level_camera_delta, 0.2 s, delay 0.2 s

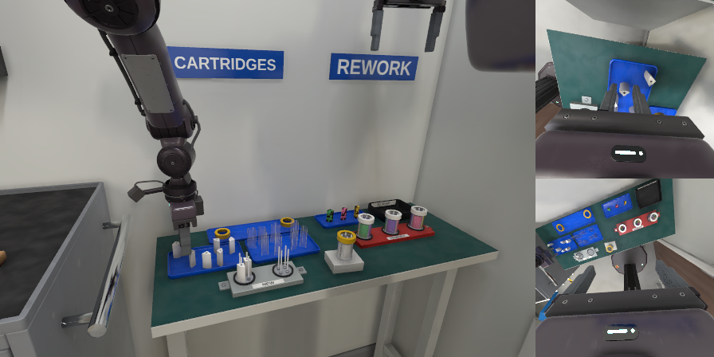R 286 -57 683, 0 100 0, 100 0 8, 110. L -182 377 579, 0 100 0, -37 0 93, 28. Base. Camera 439, 1 34 94, 100 -2 0

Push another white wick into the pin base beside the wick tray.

R500500500 L501504501 B500500500
